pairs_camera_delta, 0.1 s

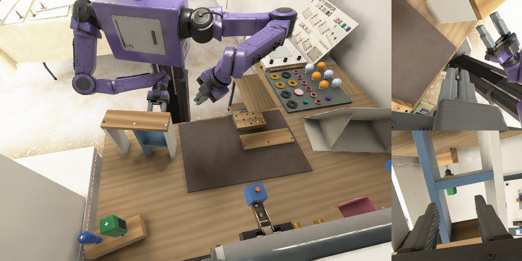R -179 -66 838, -3 91 -42, 100 1 -5, 50. L 13 -112 683, -44 35 83, -59 -81 4, 6. Base. Camera 799, -2 -56 -83

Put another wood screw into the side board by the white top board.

R: position x=-1 y=+0 z=-1 rotation rx=+0.2 ry=-0.1 rz=-0.2 | L: position x=-32 y=-7 z=-26 rotation rx=+2.7 ry=-5.9 rz=-1.3 grip=-6 | base forward=+0 left=+0 turn_left=+0.0
